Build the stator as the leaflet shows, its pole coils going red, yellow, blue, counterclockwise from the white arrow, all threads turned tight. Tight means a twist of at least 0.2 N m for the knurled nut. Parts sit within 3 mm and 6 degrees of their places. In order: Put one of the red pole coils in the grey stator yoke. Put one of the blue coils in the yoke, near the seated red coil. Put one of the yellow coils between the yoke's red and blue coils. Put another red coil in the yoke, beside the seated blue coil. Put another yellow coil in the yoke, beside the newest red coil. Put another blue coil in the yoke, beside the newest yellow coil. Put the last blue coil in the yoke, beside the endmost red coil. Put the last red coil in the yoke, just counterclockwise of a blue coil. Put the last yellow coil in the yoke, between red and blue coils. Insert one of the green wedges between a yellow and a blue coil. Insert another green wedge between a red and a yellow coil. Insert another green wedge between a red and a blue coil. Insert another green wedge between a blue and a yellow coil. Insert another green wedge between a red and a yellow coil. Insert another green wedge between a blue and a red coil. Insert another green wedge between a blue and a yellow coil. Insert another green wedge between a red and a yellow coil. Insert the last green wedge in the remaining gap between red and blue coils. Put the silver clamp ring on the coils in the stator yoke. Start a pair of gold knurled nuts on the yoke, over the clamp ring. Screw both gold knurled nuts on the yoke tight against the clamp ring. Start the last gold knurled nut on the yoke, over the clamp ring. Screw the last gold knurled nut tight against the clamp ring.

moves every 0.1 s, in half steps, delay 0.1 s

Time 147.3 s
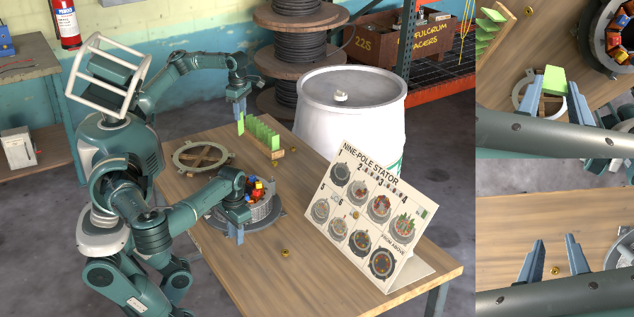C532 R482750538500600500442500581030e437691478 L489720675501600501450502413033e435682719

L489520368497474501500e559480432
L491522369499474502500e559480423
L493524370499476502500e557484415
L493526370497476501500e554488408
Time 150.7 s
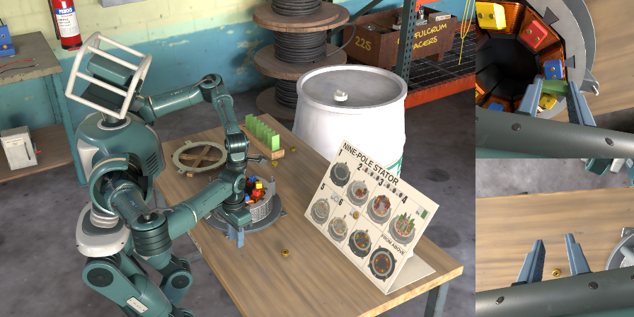C532 R482752537500600500442500581030e436692478 L486761602500600499494499400033e466689672

hold
hold
L499500502500500500510
hold
hold
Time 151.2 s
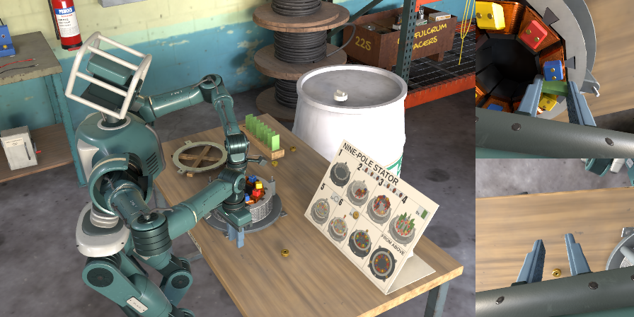C532 R482752537500600500442500581030e436692478 L486761602500600499494499400034e466690672

hold
L501490498
L501474498
L502450505500502500500
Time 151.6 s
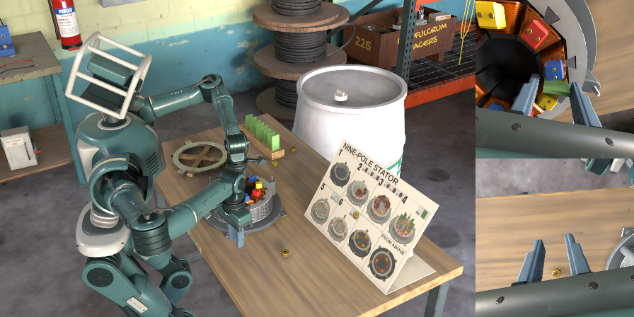C532 R482752537500600500442500581030e436692478 L486761602500600499494499400043e465689673

L503424515500504500500
L505420544500508500507e478458543
L508442585500514500500
L510468618500518500500
